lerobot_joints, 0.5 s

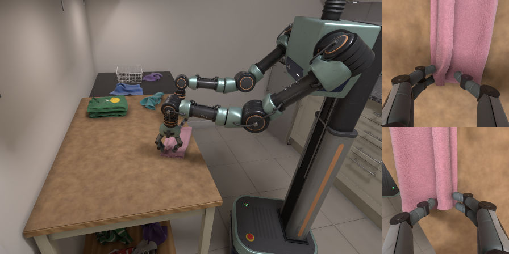R joints 38 -11 54 0 -86 6, 626 -98 32, 9 16 -98, 100 1 9, 36, tips 0 -28 146, 12 22 147, -12 27 147. L joints 36 -9 59 2 -88 4, 618 124 32, 9 -16 -98, -100 0 -9, 35, tips 0 26 145, 12 -26 147, -12 -26 146. Torso joints 741. Base. Camera 451 944 632, 7 -86 -50, -99 -12 5
{"right_j1.pos": 38.0, "right_j2.pos": -11.0, "right_j3.pos": 54.0, "right_j4.pos": -0.1, "right_j5.pos": -86.2, "right_j6.pos": 5.6, "right_grip.pos": 28, "right_thumb_x.pos": 0.0, "right_thumb_y.pos": -28.2, "right_thumb_z.pos": 145.7, "right_index_x.pos": 11.5, "right_index_y.pos": 22.0, "right_index_z.pos": 146.7, "right_middle_x.pos": -11.5, "right_middle_y.pos": 26.9, "right_middle_z.pos": 146.5, "left_j1.pos": 35.6, "left_j2.pos": -8.6, "left_j3.pos": 58.5, "left_j4.pos": 1.7, "left_j5.pos": -88.4, "left_j6.pos": 4.5, "left_grip.pos": 27, "left_thumb_x.pos": 0.0, "left_thumb_y.pos": 25.7, "left_thumb_z.pos": 145.3, "left_index_x.pos": 11.5, "left_index_y.pos": -26.2, "left_index_z.pos": 146.6, "left_middle_x.pos": -11.5, "left_middle_y.pos": -25.7, "left_middle_z.pos": 146.4, "t1.pos": 740.8, "forward.pos": 0.0, "left.pos": 0.0, "turn_left.pos": 0.0}

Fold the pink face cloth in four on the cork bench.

{"right_j1.pos": 37.8, "right_j2.pos": -11.0, "right_j3.pos": 54.5, "right_j4.pos": -0.2, "right_j5.pos": -84.0, "right_j6.pos": 5.1, "right_grip.pos": 35, "right_thumb_x.pos": 0.0, "right_thumb_y.pos": -31.3, "right_thumb_z.pos": 145.4, "right_index_x.pos": 11.5, "right_index_y.pos": 29.6, "right_index_z.pos": 146.7, "right_middle_x.pos": -11.5, "right_middle_y.pos": 30.3, "right_middle_z.pos": 146.5, "left_j1.pos": 35.4, "left_j2.pos": -8.8, "left_j3.pos": 59.2, "left_j4.pos": 1.2, "left_j5.pos": -86.2, "left_j6.pos": 3.8, "left_grip.pos": 35, "left_thumb_x.pos": 0.0, "left_thumb_y.pos": 31.7, "left_thumb_z.pos": 145.2, "left_index_x.pos": 11.5, "left_index_y.pos": -29.8, "left_index_z.pos": 146.5, "left_middle_x.pos": -11.5, "left_middle_y.pos": -30.8, "left_middle_z.pos": 146.4, "t1.pos": 740.8, "forward.pos": 0.1, "left.pos": 0.0, "turn_left.pos": 0.0}
